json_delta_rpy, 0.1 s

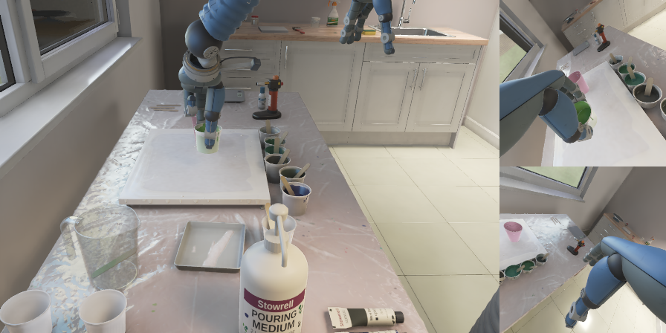R 736 130 391, 0 0 -100, 100 0 0, 154, tips 26 -17 196, 37 167 199, 7 168 200, -22 168 194. L 769 640 165, 1 3 -100, -95 31 0, 59, tips 26 -29 198, 42 -114 200, 11 -115 199, -19 -69 90. Camera -201 1051 595, 78 -44 -45, -48 -88 3

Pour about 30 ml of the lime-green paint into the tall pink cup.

{"left": {"position": {"x": 17.5, "y": -0.9, "z": 7.1}, "rotation": {"roll": 1.8, "pitch": -0.5, "yaw": 0.6}, "grip": 0.29}}
